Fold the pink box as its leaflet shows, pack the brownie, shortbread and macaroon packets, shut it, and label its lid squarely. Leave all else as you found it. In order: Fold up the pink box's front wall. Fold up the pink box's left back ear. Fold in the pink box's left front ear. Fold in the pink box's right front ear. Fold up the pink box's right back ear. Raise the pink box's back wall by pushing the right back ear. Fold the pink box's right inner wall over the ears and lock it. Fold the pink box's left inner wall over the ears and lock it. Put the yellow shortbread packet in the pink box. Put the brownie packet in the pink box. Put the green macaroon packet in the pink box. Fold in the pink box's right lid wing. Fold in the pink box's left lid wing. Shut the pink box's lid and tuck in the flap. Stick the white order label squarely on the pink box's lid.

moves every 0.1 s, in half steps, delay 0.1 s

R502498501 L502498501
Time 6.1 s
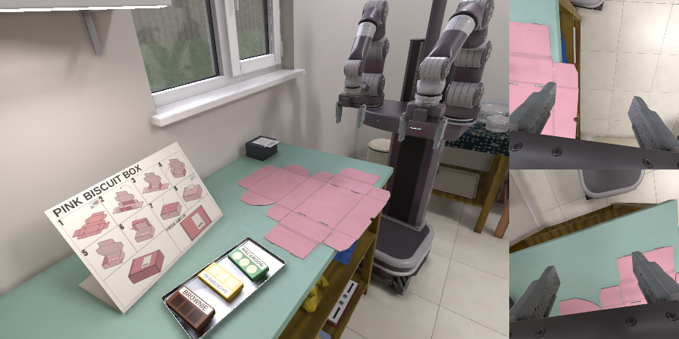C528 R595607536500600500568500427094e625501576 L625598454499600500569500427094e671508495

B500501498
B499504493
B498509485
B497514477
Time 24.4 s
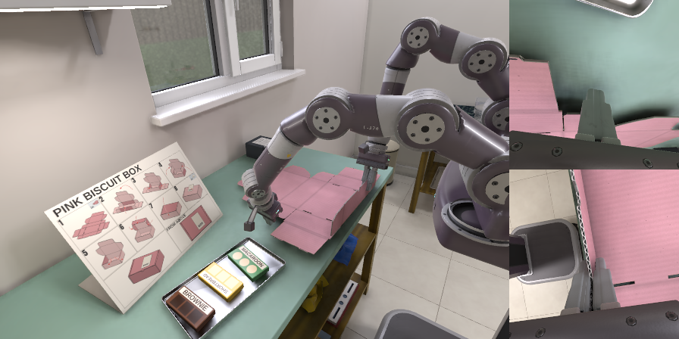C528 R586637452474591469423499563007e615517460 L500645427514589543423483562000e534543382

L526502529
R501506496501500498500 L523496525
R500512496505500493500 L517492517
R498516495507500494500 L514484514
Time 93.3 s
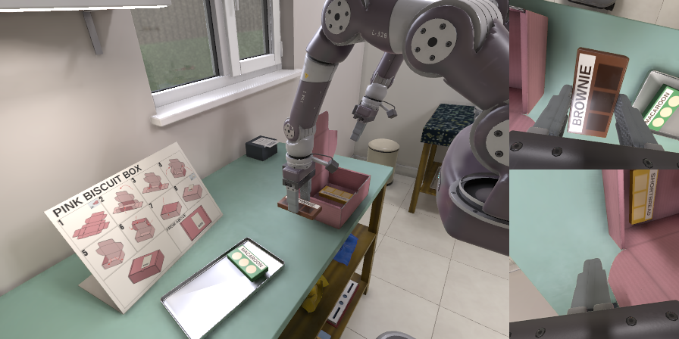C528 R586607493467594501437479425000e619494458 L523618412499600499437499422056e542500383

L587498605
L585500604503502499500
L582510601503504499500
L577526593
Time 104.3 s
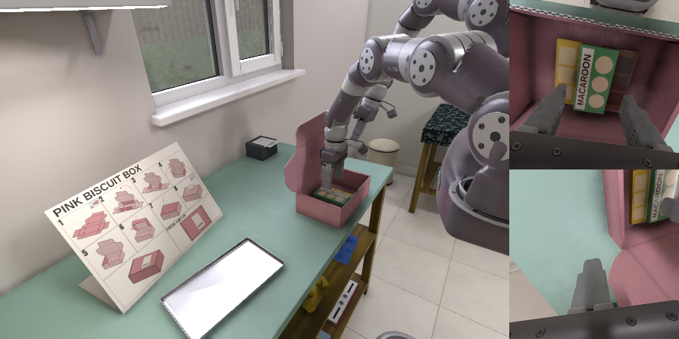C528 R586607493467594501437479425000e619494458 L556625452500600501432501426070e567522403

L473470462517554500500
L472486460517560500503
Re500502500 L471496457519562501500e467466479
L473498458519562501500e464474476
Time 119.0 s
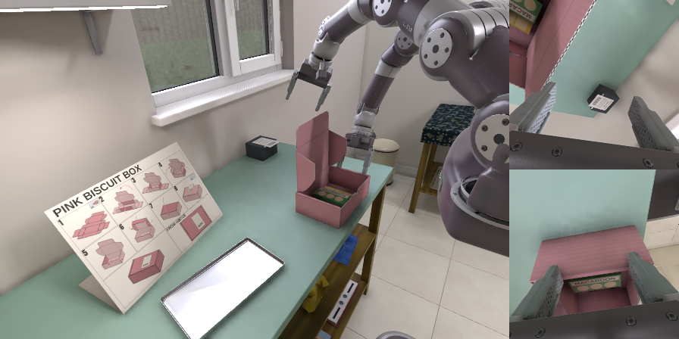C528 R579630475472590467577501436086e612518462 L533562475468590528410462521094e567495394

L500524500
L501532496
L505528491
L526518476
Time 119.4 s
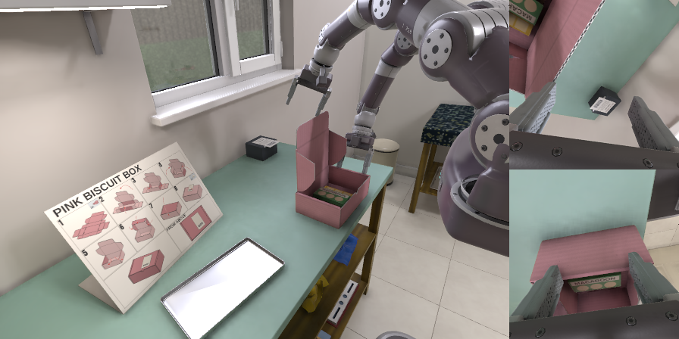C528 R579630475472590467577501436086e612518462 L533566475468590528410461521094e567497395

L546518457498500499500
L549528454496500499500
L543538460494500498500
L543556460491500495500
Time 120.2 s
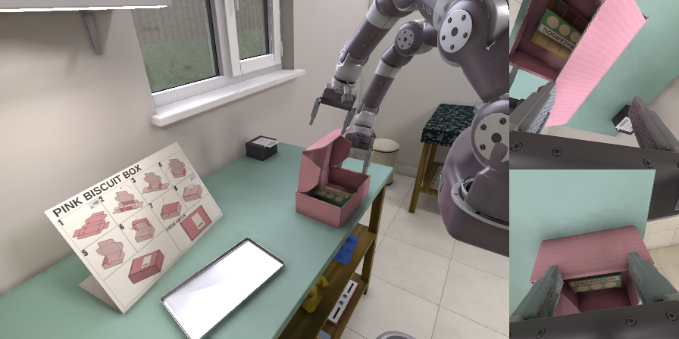C528 R579630475472590467577501436086e612519462 L552581460478595520407473524094e573489390

L519578477489500489500
L518572479495500496500
L522566476501500503500
L522564476507500509500
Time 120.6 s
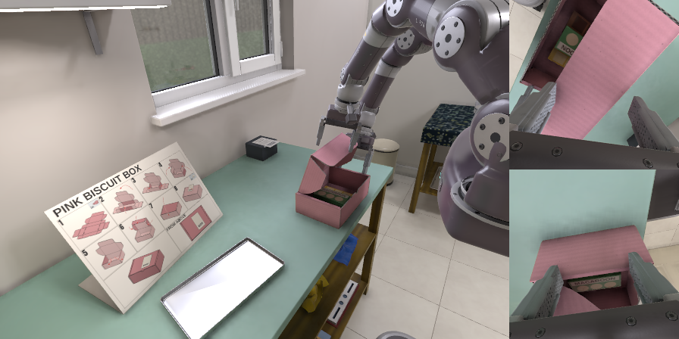C528 R579630475472590467577501436086e612518462 L557596455484598515405481525094e573496394

L519562477510500514487
L521560478513500518500
L524560475515500518491
L520554482514500514500
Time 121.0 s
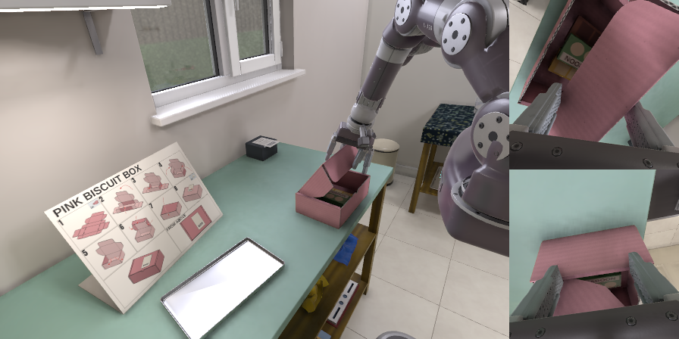C528 R579630475472590467577501436086e612519462 L562609451474594522408469523073e578500395

L510546491511500511495
L503538497
L501536496
L501534496
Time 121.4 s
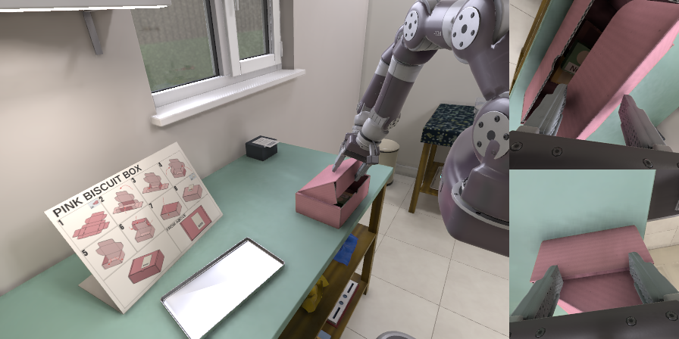C528 R579630475472590467577501436086e612519462 L565618448468591527410462522068e583507395

L502530494498498495500
L505524493490498486500
L507520492481498478503
L509518488476498472500
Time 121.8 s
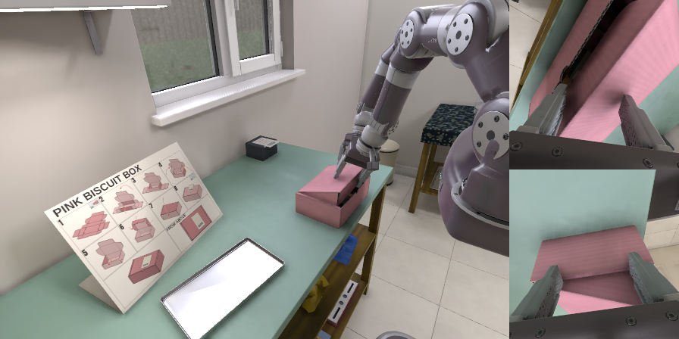C528 R579630475472590467577501436086e612519462 L566623447472593523409467523068e583511397

L512518485475498469500
L509518486476498468500
L508520490476498468500
L506518496481498471500
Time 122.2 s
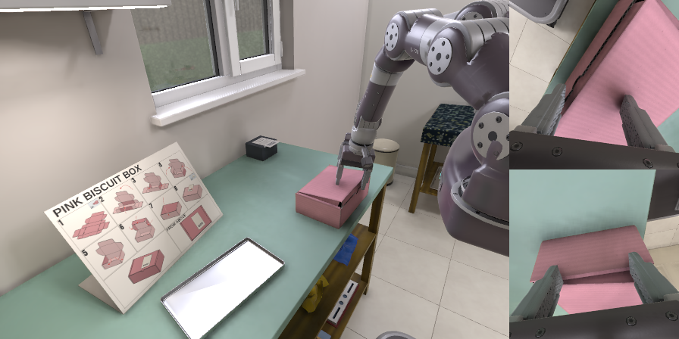C528 R579630475472590467577501436086e612518462 L568627444491599505404490527071e578512402

L504516500487500478500
L502510501492500486500
hold
hold
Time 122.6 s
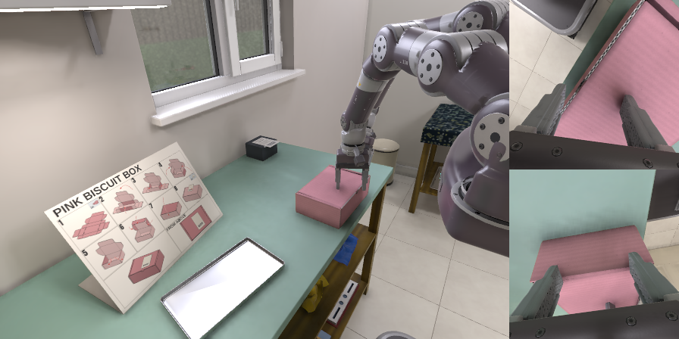C528 R579630475472590467577501436086e612519462 L569629444503600497404504527071e573517403

R503472497501502496496 L495468496501502498500
R508430501504502495478 L486432491503506497497
R511398504510500495500 L469416475510512497500
R518390496514500497482 L452426457513518499500
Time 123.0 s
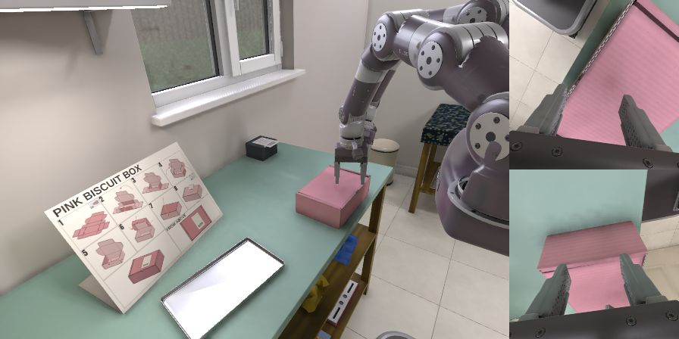C528 R580622476473591469577501436064e613512460 L567621444504600498405504530068e572511401

R523390496517502496500 L442434449515522499500
R522392499515502495482 L440436450517524500496
R520394503515500495500 L440438454517524500500
R518402503515500495500 L440440454515524499500
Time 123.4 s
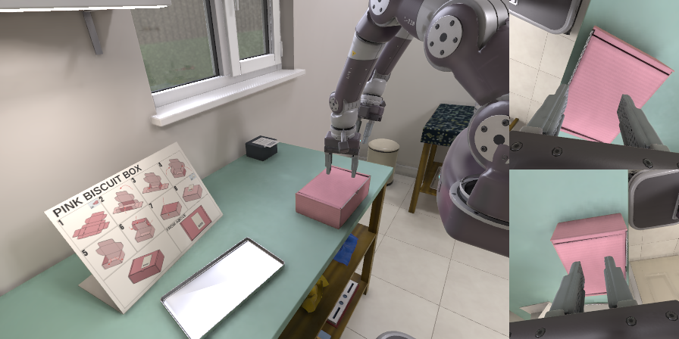C528 R584599476475595480576506436028e618492450 L555607433505599510410500544064e565495391

R513436499 L439440452515524499500e461444443
R506474496 L440438450517524500496e463448439
L441440452518524498500e466454436
L446446456515522499500e472466438
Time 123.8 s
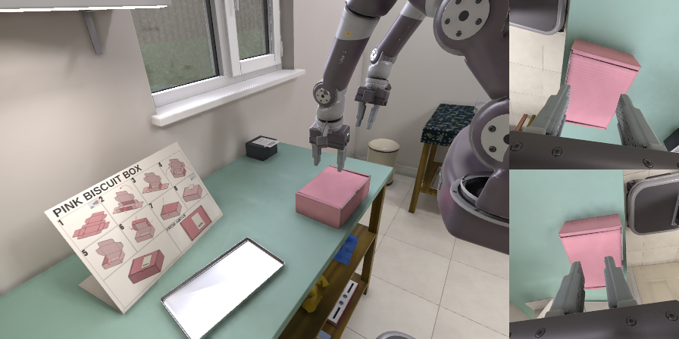C528 R587589476477596485577509436028e621482443 L543594424508597521419494559060e558482379

L464464472509514499500e484480462
Le492494486
hold
hold
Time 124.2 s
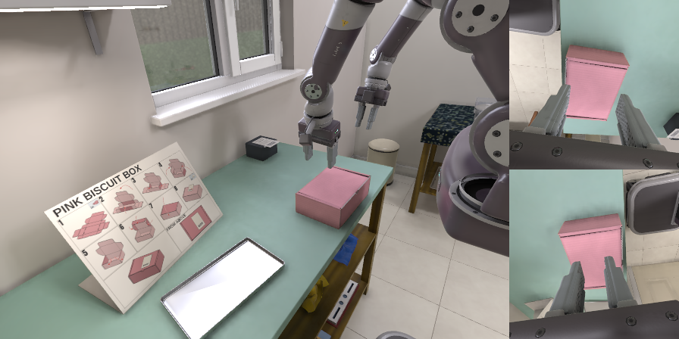C528 R586589476477596485577508436028e621482443 L537588419511596525424491565060e554478370

hold
hold
L501498496
L502498494
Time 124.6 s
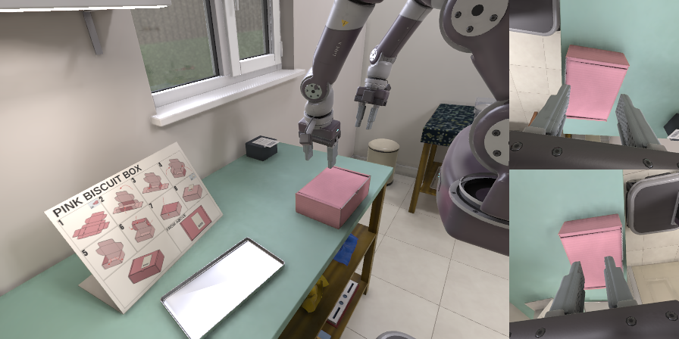C528 R586589477477596485577508436028e621482443 L537589419511596525424491565060e554478370

hold
hold
hold
R501502496 L501502498
R501514496e497512503 L501514498e499516502
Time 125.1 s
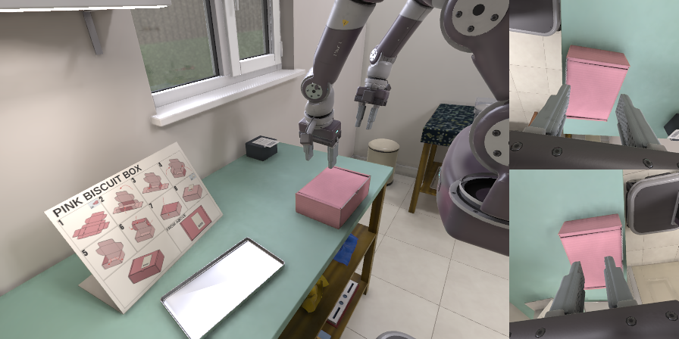C528 R586589477477596485577508436028e621482443 L537589419511596525424491565060e554477370

R501532498e496530505 L501532498e497530503
R499544497e496542505 L499544497e495540507
R499540497e497538503 L499540497e497538503
R501534498e500534500 L501534498e500534500
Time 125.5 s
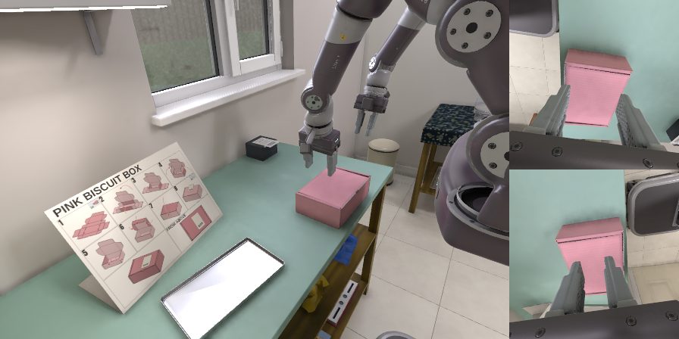C528 R586596476477596485577508436028e621488444 L537596419511596525424491565060e553483371

R501532496e500534500 L501532496e500536500
R501532496e500534500 L501532496e500534500
R501532498e500534500 L501532496e500534500
R501532498e500534500 L501532498e499534502
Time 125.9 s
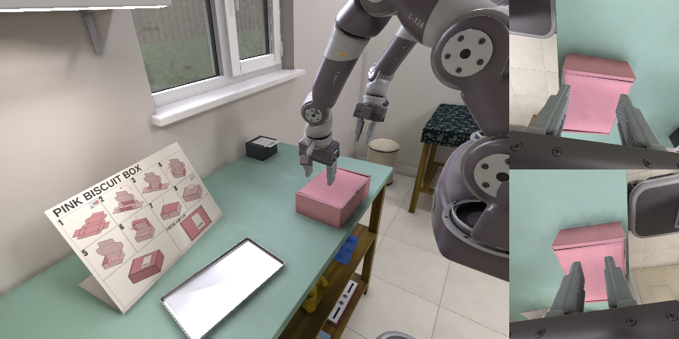C528 R587603476477596485577508436028e621495444 L537603419511596525424491565060e553490371

R501530498e500532500 L501530498e500532500
R501520498e502526494 L501520498e503528497
Re502514494 Le505516493
hold
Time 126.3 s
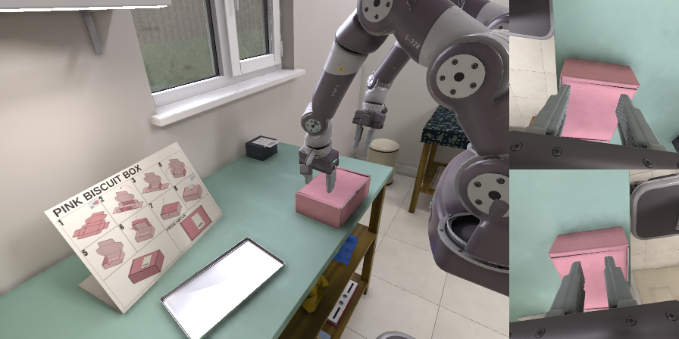C528 R586609477477596485577508436028e621501444 L537608419511596525424491565060e554497371

hold
hold
hold
B503497500
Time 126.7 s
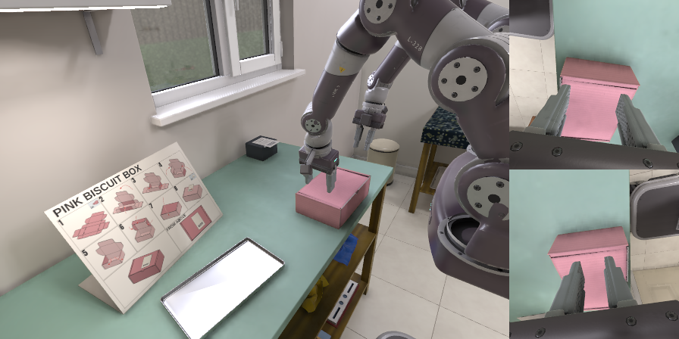C528 R587609476477596485577508436028e621502444 L537608419511596525424491565060e554497370

B513489500
B526479500
R499504508500500500500 B535471500
B537469500
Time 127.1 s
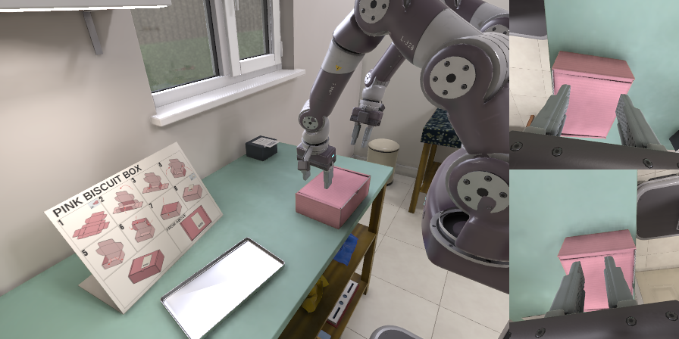C528 R585608484477596486577509436028e620502450 L536608426511596526424491565060e553497377

B532473500
R502496494 L502498494 B521482500
hold
hold
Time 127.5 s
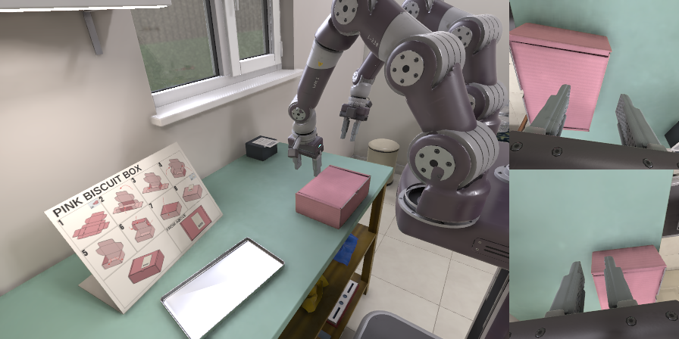C528 R582610502477596485577508436028e617501466 L533609444511596524424492565060e550497393

hold
hold
hold
hold
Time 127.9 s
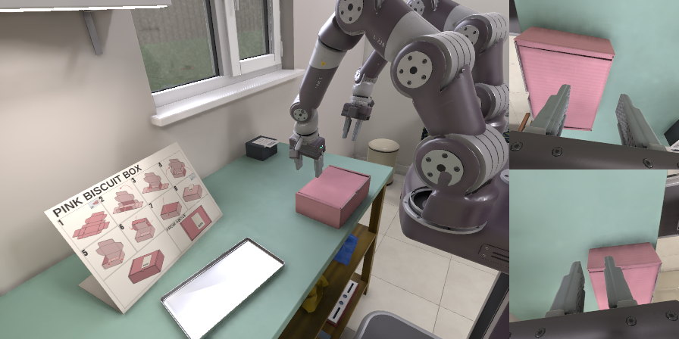C528 R583608499477596486577509436028e617501466 L533608441511596525424491565060e550497393

hold
hold
hold
hold
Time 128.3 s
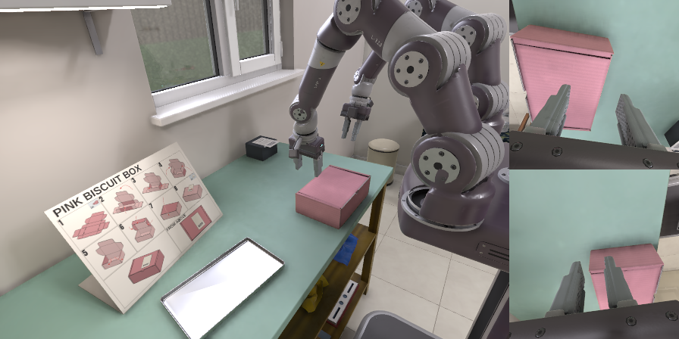C528 R583609500477596486577509436028e617502467 L533608442511596525424491565060e550497393

hold
R499502504503500499500
R498508516507502498500
R495518537516506497500
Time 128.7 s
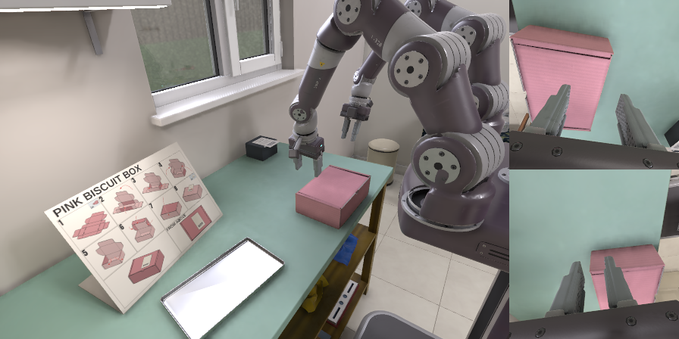C528 R582609500478597487577509436028e617502467 L533608442511596525424491565060e550497393

R491530563527510495500e482516521 Le501500498
R482538587540512496500e473524526
R471538607548512498500e467530532 Le500500500
R455534620555512506500e461538535 Le501500498
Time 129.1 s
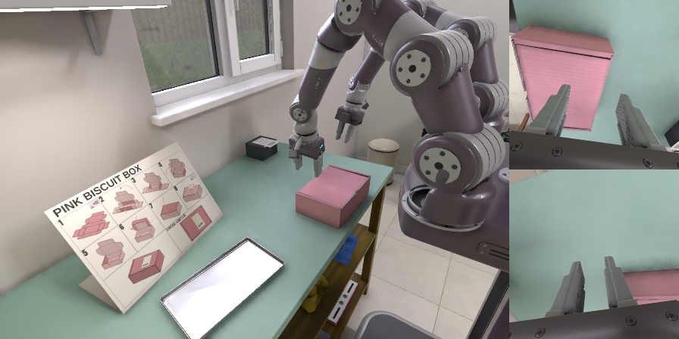C528 R579616515480598508572520434028e614505471 L533608442511596525424491565060e550497393

R439526623561510514500e457546535 Le501502498
R424516619564508522500e454554532 Le501502498
R409502607565506531500e451562529 Le501502498
R390488583561498542500
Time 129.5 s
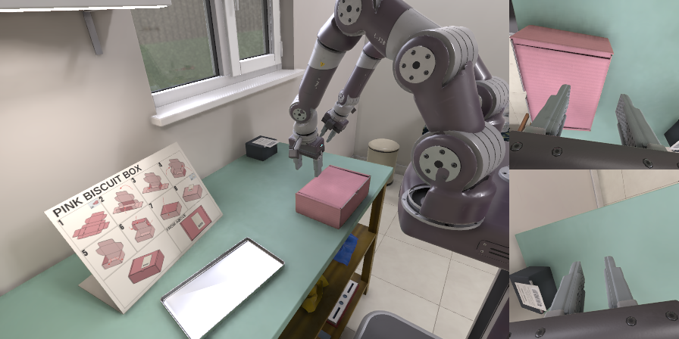C528 R566622540472584547564553444028e605515478 L533608442511596525424491565060e550498393

R385480557557494549500
R385472528550488555500
R395468501541484556500
R407468480532480552500
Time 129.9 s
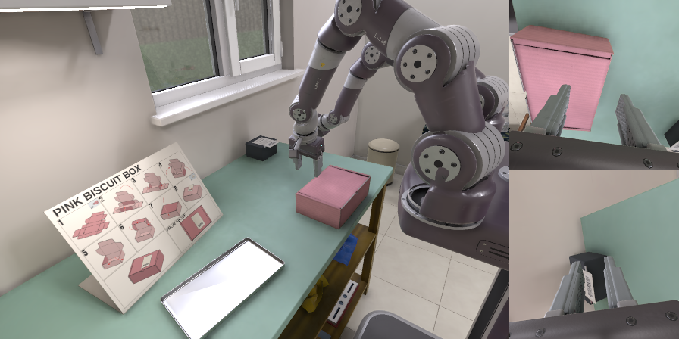C528 R543618551446547570541587473028e597529481 L533608442511596525424491565060e550498393

R424470470525480548500
R441472463518482543500
R461478468512486532500
R475486476508490520500
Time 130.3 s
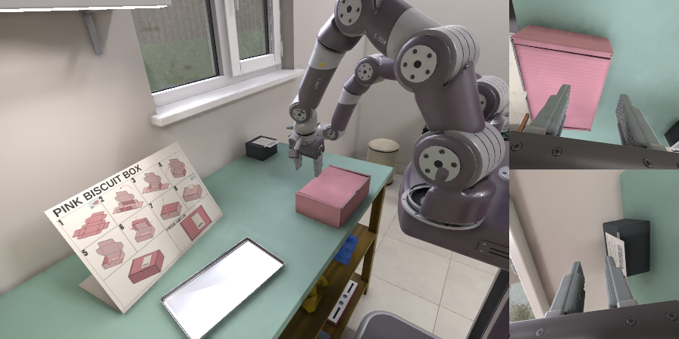C528 R528613545428517567514599490028e592541481 L533608442511596525424491565060e550498393

R490492488505494510500
hold
hold
hold
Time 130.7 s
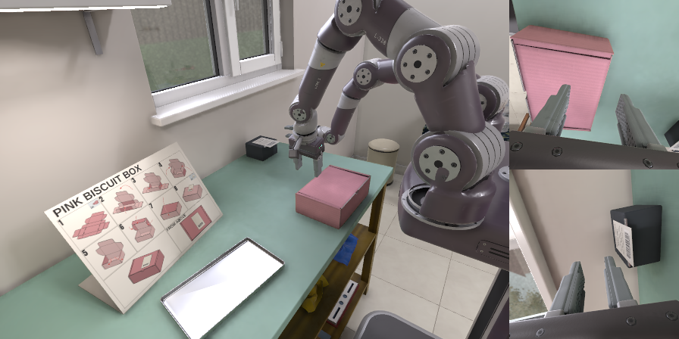C528 R526612543424510565508599493028e591545481 L533608442511596525424491565060e550498393

hold
hold
R503496499
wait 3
R485540501501500503500
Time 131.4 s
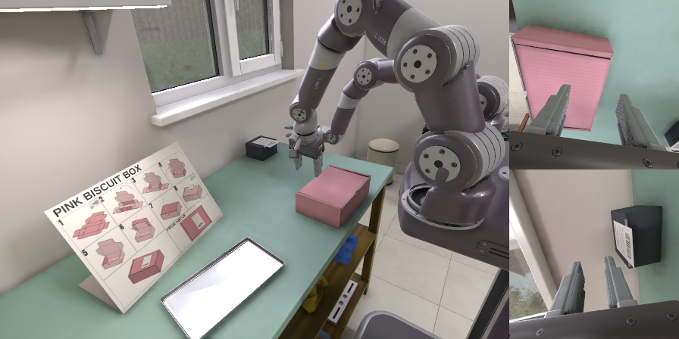C528 R527611543424510565508599493028e592544481 L533608442511596525424491565060e550498393

R468580505503500503500
R460590511503500503500
R458570516
R460540521
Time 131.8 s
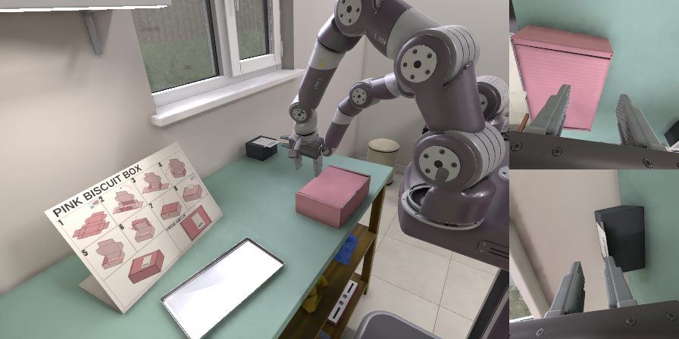C528 R520626545424508565506600495028e589560480 L533608442511596525424491565060e550498393

R462514527502500501500
R463502531
R466502528
R479500518
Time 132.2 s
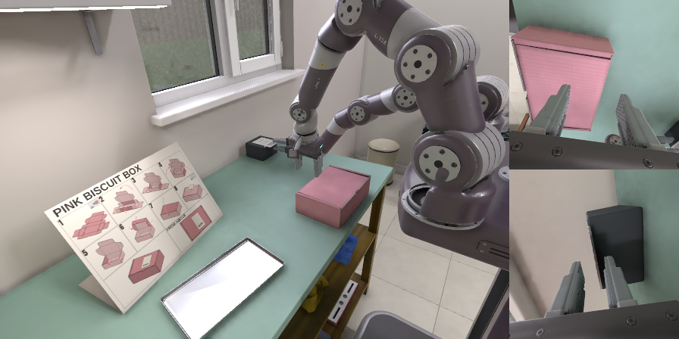C528 R512629552424507565505600496028e588574479 L533608442511596525424491565060e550498393

hold
hold
R501496496500500500472
hold
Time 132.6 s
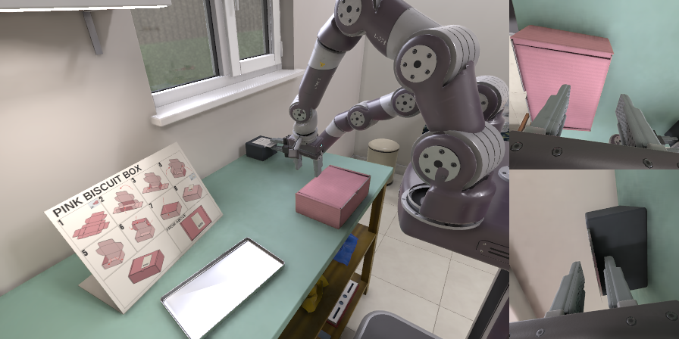C528 R510630553424507565505600496025e588578478 L533608442511596525424491565060e550498393

hold
hold
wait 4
R504468495
R511436489
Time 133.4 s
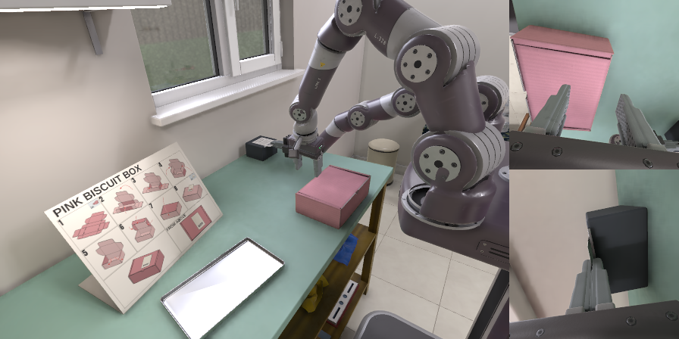C528 R510629553424507565505600496000e588578478 L533608442511596525424491565060e550498393

R522410474
R534408459
R544430433498500499500
R551462410
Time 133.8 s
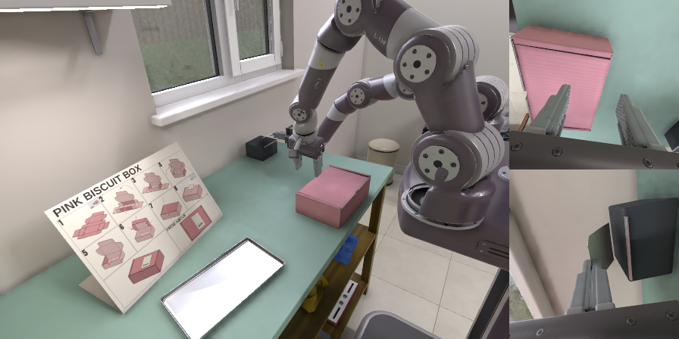C528 R514615549424507565505600496000e587556480 L533608442511596525424492565060e550498393

R553484398499500497500
R556490395
R555492397498500499500
R556492395
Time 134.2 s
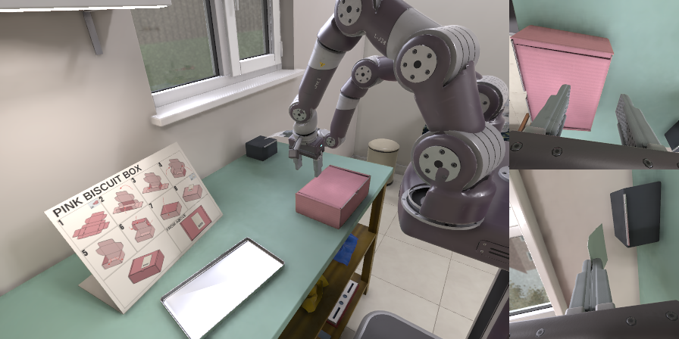C528 R525610529424509565507600494000e588540474 L533608442511596525424492565060e550498393

R556492395500500500500
R557492393501500498500
R556492395499500497500e484484458 Le500502500
R556492395
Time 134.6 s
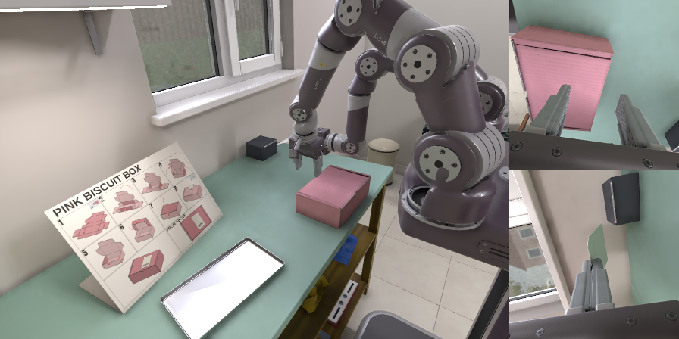C528 R536609508425511565508599493000e587534465 L533608442511596525424492565060e550498393

R555492397500500500500
R556492395500500500500
R556492395501500498500
R553492403
